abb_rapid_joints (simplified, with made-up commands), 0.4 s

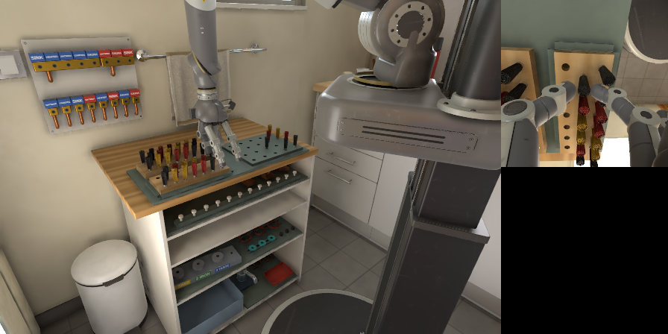R joints -18 57 -39 108 45 47 139, 543 -115 87, -4 2 -100, -88 48 5, 18, tips 0 -23 176, 30 111 168, 0 18 178, -30 111 167. Torso joints 869. Base. Camera 63 660 485, 36 -82 -45, -91 -40 1
MoveAbsJ [-18.1,57.0,-39.3,108.1,44.7,47.3,139.2], v10, fine, tool0;
g_MoveTo 17.9;
Set_thumb [0.0,-23.0,175.8];
Set_index [30.3,110.5,167.6];
Set_middle [0.0,18.3,178.0];
Set_ring [-30.3,111.4,167.0];
Set_torso [869.1];
Set_base [0.0,0.0,0.0];

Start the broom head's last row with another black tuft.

MoveAbsJ [-15.5,53.6,-41.4,110.0,41.4,49.1,135.3], v150, fine, tool0;
g_MoveTo 24.4;
Set_thumb [0.0,-24.5,175.8];
Set_index [30.3,122.8,158.6];
Set_middle [0.0,22.7,177.9];
Set_ring [-30.3,122.9,158.8];
